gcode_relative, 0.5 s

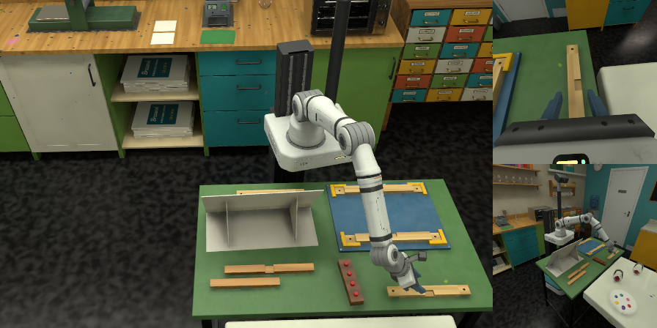R 753 174 67, 15 65 -74, 98 -21 0, 48. Base. Camera 1459 -578 1470, -70 16 -70, 23 97 -1

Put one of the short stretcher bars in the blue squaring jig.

G91 G1 X0.0 Y2.7 Z-34.5 A0.4 B0.1 C0.0 S48.3
